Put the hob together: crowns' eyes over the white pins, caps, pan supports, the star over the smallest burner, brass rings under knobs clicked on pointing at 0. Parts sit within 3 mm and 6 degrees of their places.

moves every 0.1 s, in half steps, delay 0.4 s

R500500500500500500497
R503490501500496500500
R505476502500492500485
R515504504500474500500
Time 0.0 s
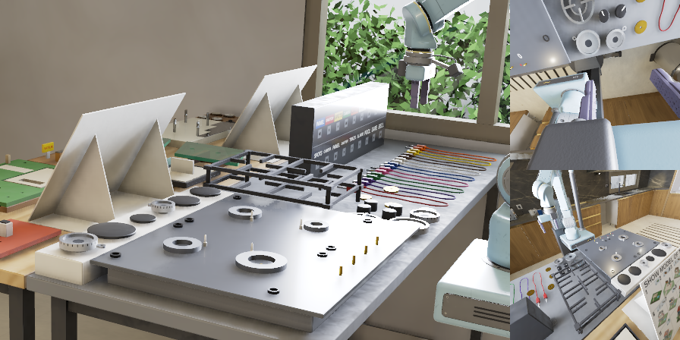C514 R594575732499600500544500590072e633494667

R528558509500452500477
R537598514500438500500
R541610512500432500477
R543618511500430500500
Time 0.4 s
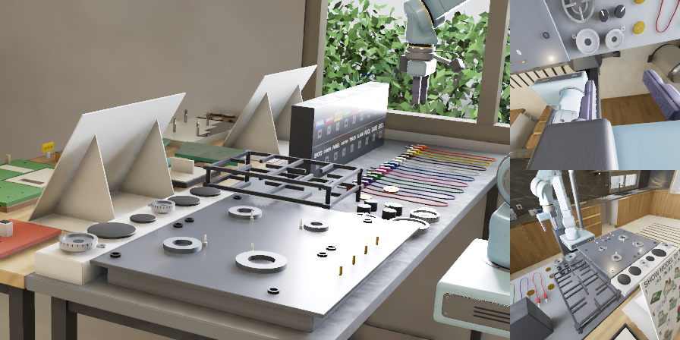C514 R595572732499600500539500592057e634494666

R541618512500432500487
R540618510500434500500
R538614511502438499500
R538610511502444499500
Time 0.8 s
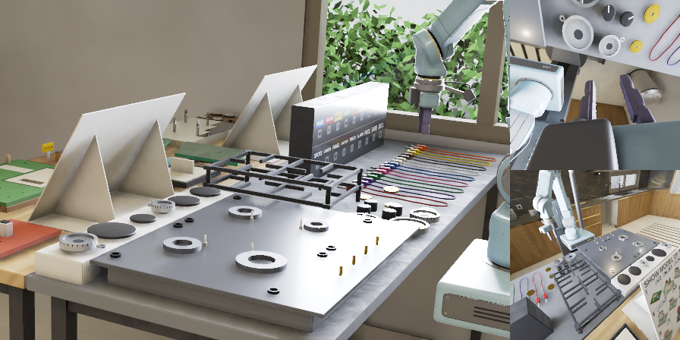C514 R603593735499600500493500600027e631495672

R533600509500452500500
R522576505501466502500
R510552502501484502500
R503530501500494500500
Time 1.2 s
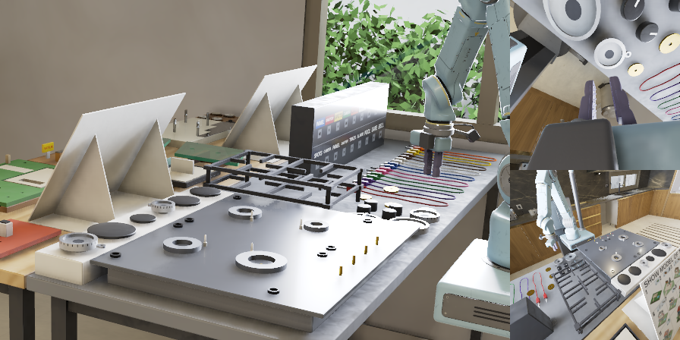C514 R612619738500600500447500585020e626501689

hold
hold
hold
hold
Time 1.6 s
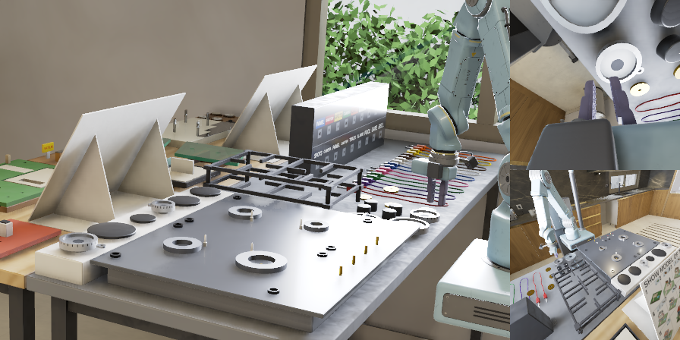C514 R616634739500600500430500572020e625509705

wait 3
R500518500
R500534500
R498536501
R499528498
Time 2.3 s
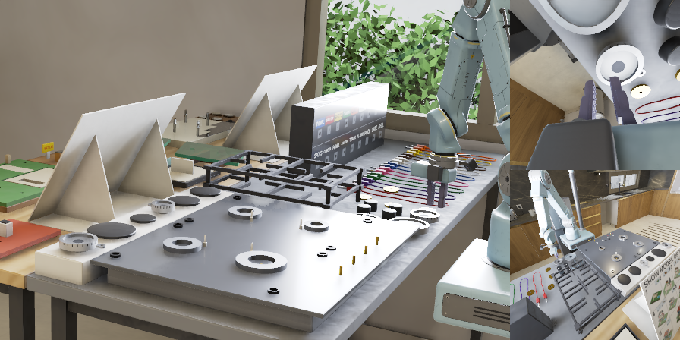C514 R616635739500600500430500571020e625510707

R499514498
R500504500
hold
R500500500500500500480
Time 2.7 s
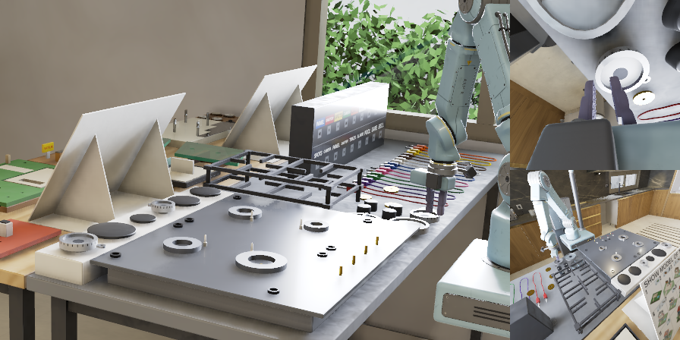C514 R616641739500600500430500572020e624513712

hold
R500500500
hold
hold
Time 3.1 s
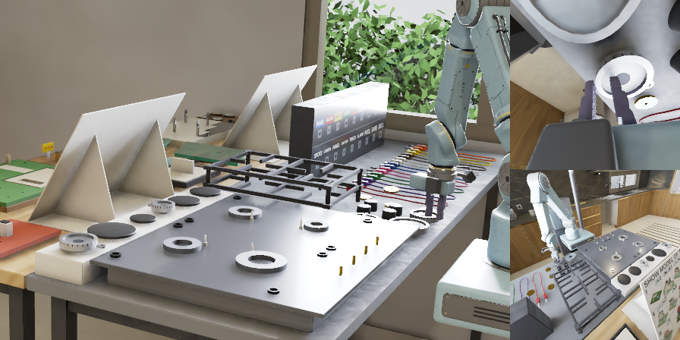C514 R616642739500600500430500572020e623514713

hold
hold
hold
R497474499500502500500
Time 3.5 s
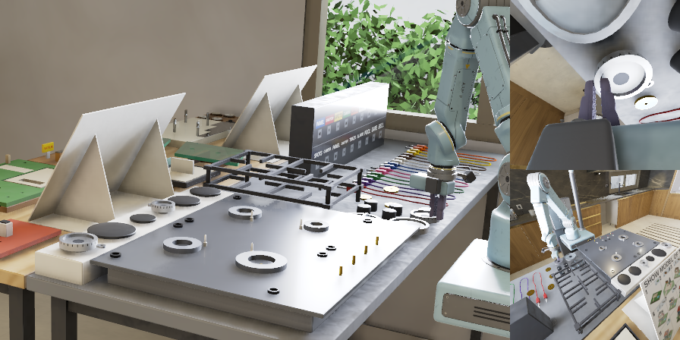C514 R616642739500600500430500571007e623514713

R490448498500508500500
R463430491502528499500
R432426485502550499500
R413426478500562500500
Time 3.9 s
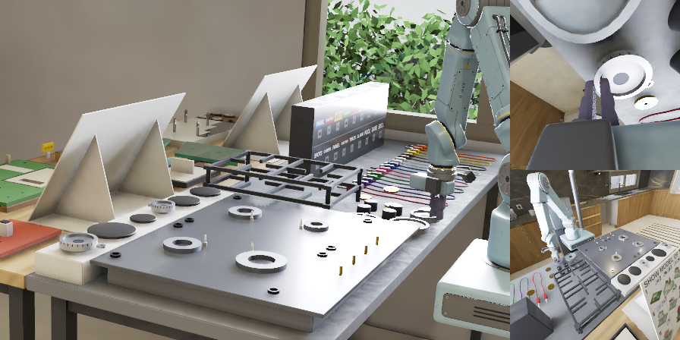C514 R616642739500600499430501572007e623514713

R410434478500566500500
R406444477500570500500
R401454475502574499500
R400468474502576499500
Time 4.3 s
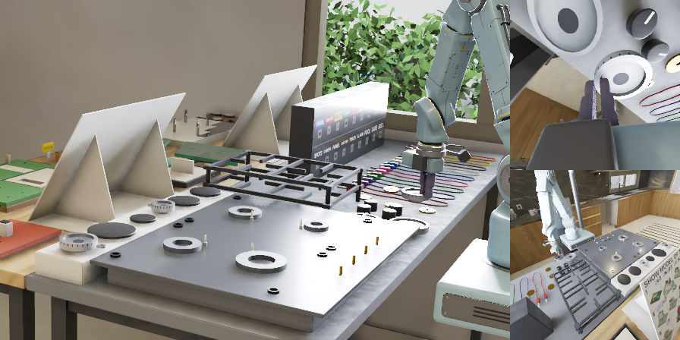C514 R605627736500600500452500588007e620506699

R398482474500576500500
R399492476501576502500
R399498476501576502500
R398500474500576500500e429526465
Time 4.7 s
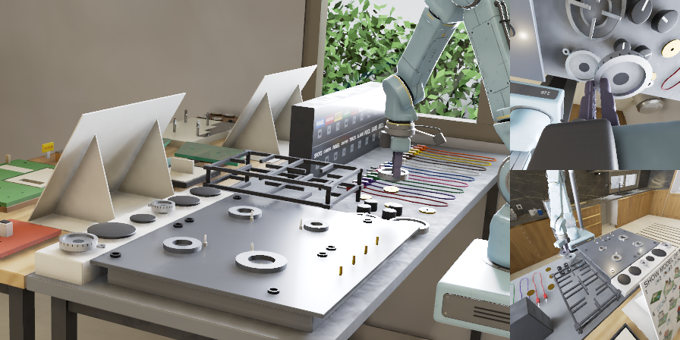C514 R585615731500600500504500600007e611503685

R398500474502576499500
R398500474502574499500
R400500474501576502500
R401500475501576502500
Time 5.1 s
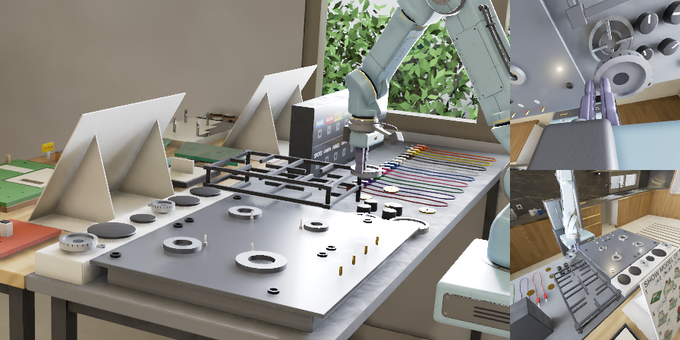C514 R562613725500600500558500582007e599506678

R398500474501576502500
R398500474500576500500
R401500475500574500500
R395504473503576501500
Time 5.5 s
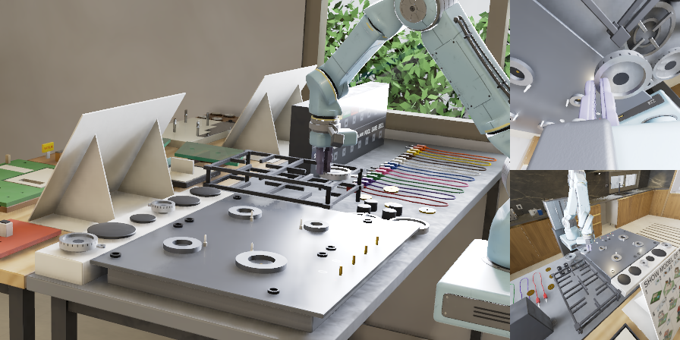C514 R540614719500600500593500537007e583513669

R390512472503576501500
R395522473501566502500
R406528477501554502500
R433532484501538502500
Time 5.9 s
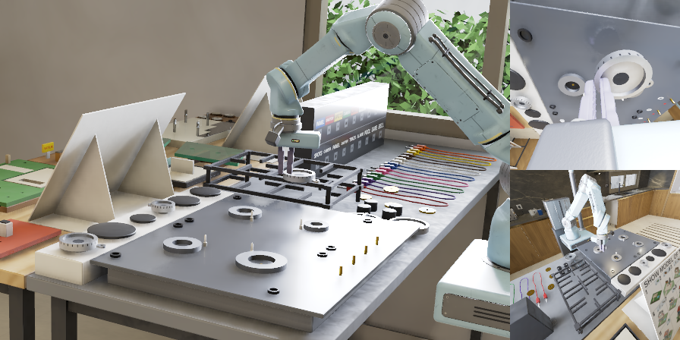C514 R518614713500600500598500481007e569524661

R464532493500520500500
R489520501
R496508502498502501500
hold
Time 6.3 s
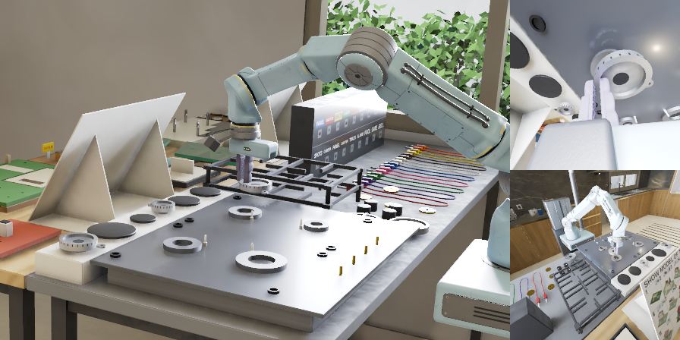C514 R496619707500600500579500439007e556541656

hold
hold
hold
hold
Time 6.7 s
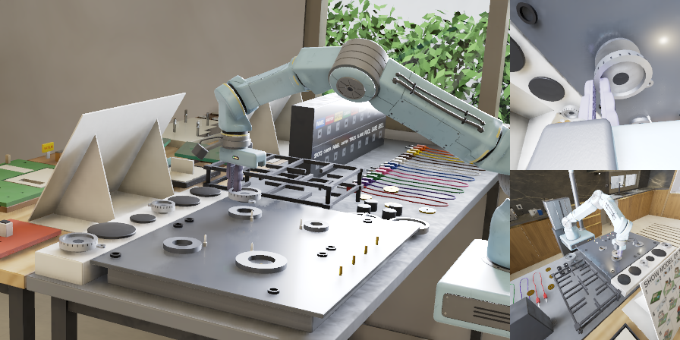C514 R493622706500600500576500434007e552547656

R504512500500502500500
R506524499500504500500
R504528498
R502524499500502500500
R502522499
R500518500
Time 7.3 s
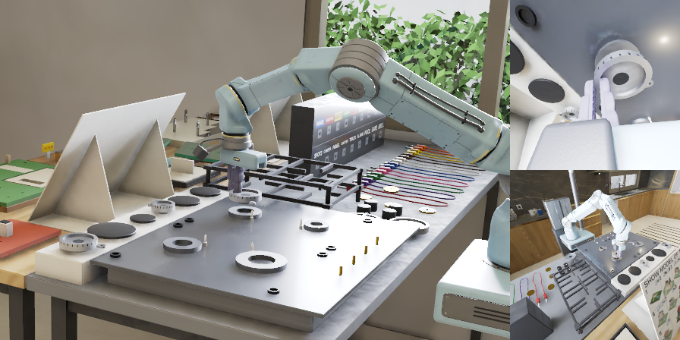C514 R494624707500600500575500434007e552547656

R500510500
hold
hold
R500502500500500500511
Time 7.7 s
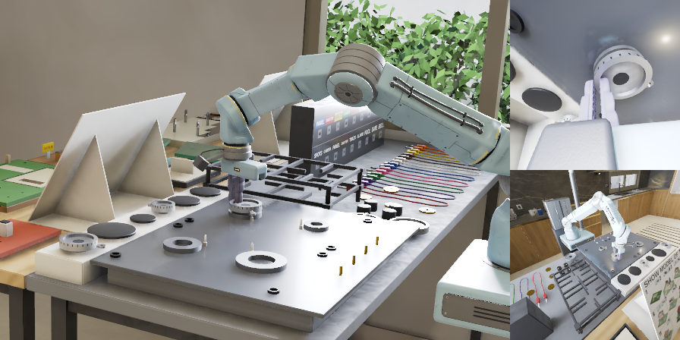C514 R494629706500600500574500433007e551549656

hold
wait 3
R500502500
hold
hold
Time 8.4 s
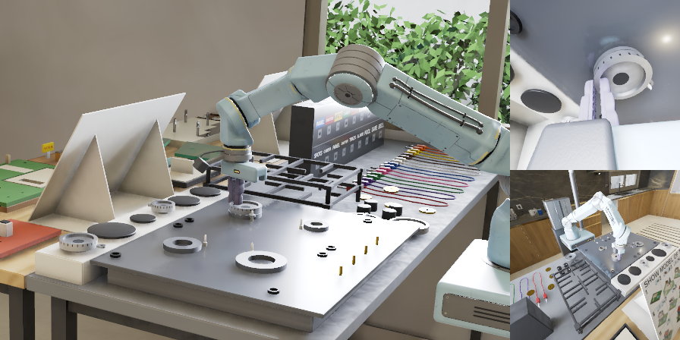C514 R494630706500600500574500433007e551550656

R498500501
R497496503
R497482503500498500500
R502458504500496500500
R525446506500480500500
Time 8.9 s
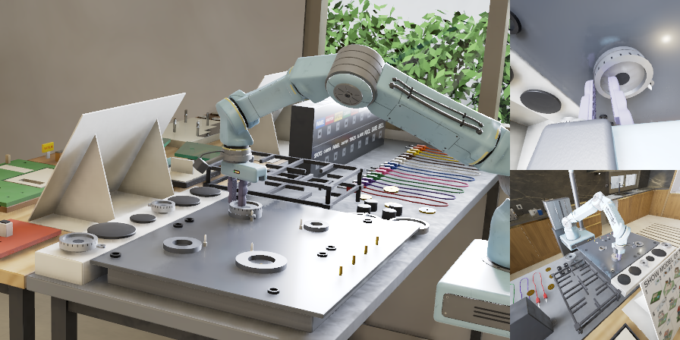C514 R494630706500600500574500433018e551550656

R560452514500454500500e538434502
R584466521499434498500e548426509
R594482523499426498500
R597494524499422498500
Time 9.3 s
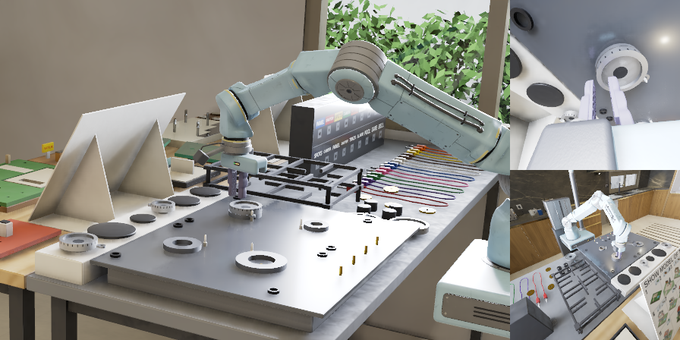C514 R495624707500600500576500435018e552548656

R601498524499422498500
R599500525499422498500
R599500525499422498500
R599500525499422498500
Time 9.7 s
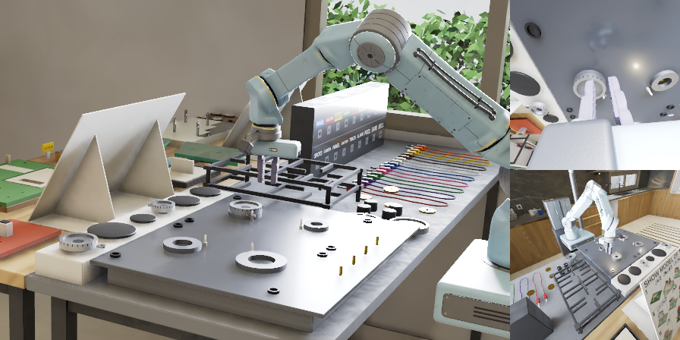C514 R513618712500600500598500480018e562533659

R596500522500422500500
R596500522500422500500
R599500523499422498500
R599504523499424498500
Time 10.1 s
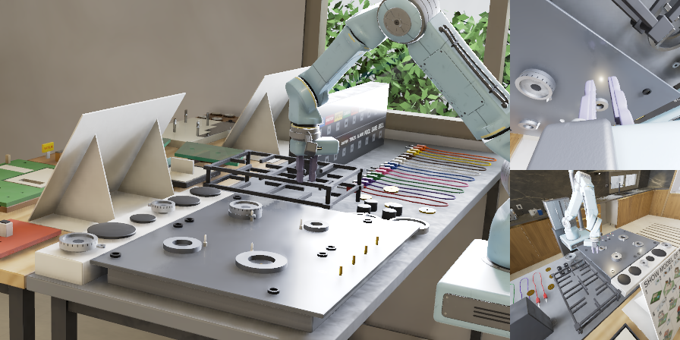C514 R535618717500600500592500538018e575519667

R599510525499424498500
R604520525498422501500
R607534526498422501500
R604544525500428500500
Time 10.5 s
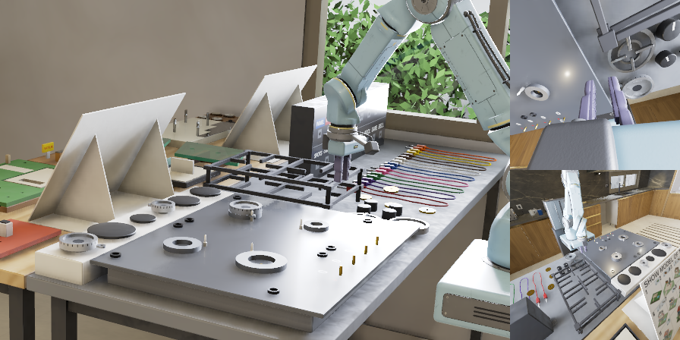C514 R556618722500600500555500583018e590510676

R597548524500434500500
R576548518500450500500
R546542509500470500500
R517530503499486498500
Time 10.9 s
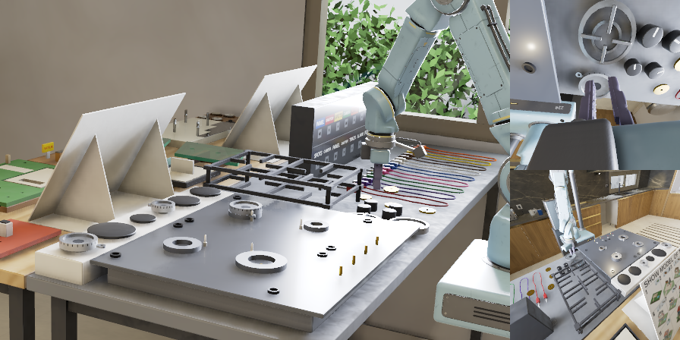C514 R579624728500600500500500600018e603507687

hold
hold
R500498500
hold
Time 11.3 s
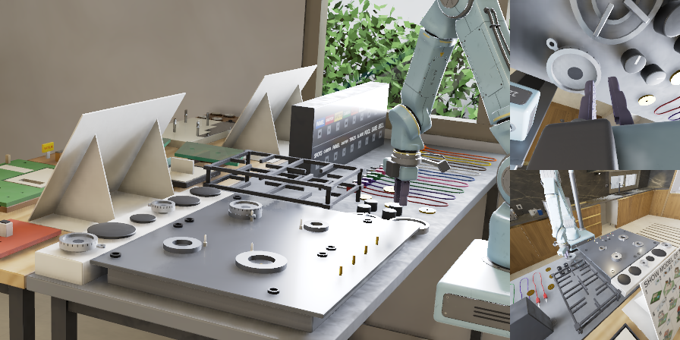C514 R593634731500600500468500595018e610509699

hold
hold
hold
hold
R500520500
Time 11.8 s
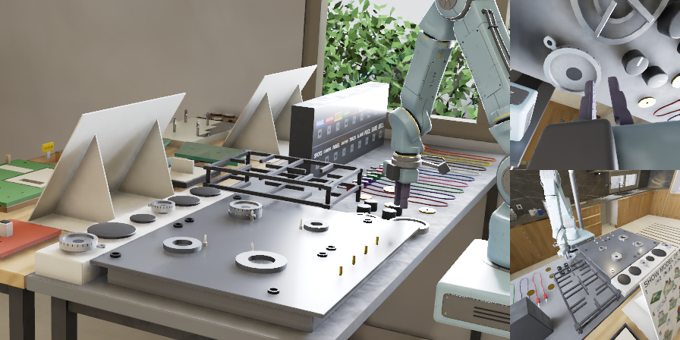C514 R593634732500600500468500595018e610510700

R498538501
R498540501
R498528501
R500516500
hold
R499500498501498502500
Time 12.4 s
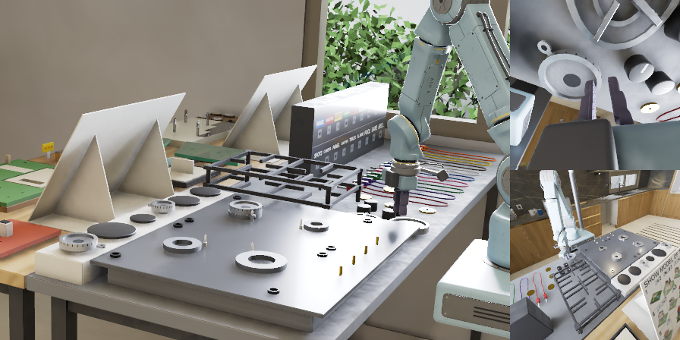C514 R593640732500600500468501595018e608513703

R500500500501498502482
R500500500500500500500
hold
hold
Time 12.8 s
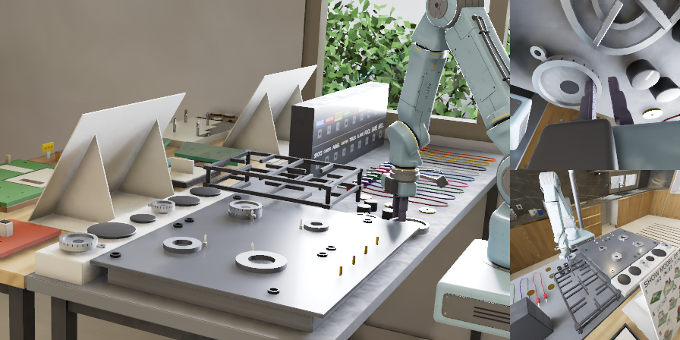C514 R593643732500600500468500595018e606515706

hold
hold
hold
hold
